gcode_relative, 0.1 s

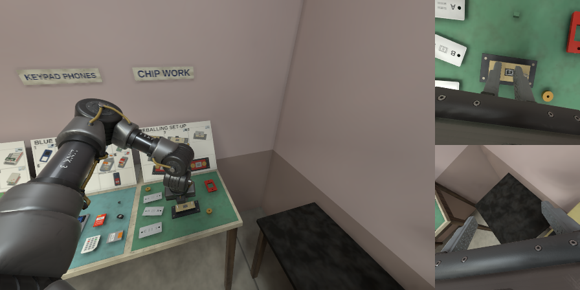R 478 -417 292, 71 25 -66, 19 -97 -16, 110. L 501 368 68, 31 25 -92, 60 -80 -2, 22. Base. Camera 133 36 610, 79 35 -50, 41 -91 0

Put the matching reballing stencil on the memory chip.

T2 G91 G1 X-4.8 Y8.5 Z1.3 A-0.7 B2.0 C-7.1 S21.8
